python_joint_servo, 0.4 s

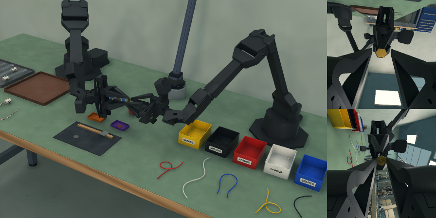R joints 38 36 99 124 70 -54, 400 4 148, -1 99 13, 0 -13 99, 17. L joints 36 29 104 115 64 -136, 398 24 150, 0 -100 -3, 100 0 -4, 35. Camera 1419 643 794, -79 -38 -49, -47 88 7
right.servo_j([0.672, 0.631, 1.729, 2.159, 1.223, -0.944])
right.gripper.move(0.017)
left.servo_j([0.621, 0.508, 1.818, 2.004, 1.116, -2.381])
left.gripper.move(0.035)

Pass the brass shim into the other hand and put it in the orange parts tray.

right.gripper.move(0.014)
left.servo_j([0.630, 0.515, 1.805, 2.009, 1.108, -2.379])
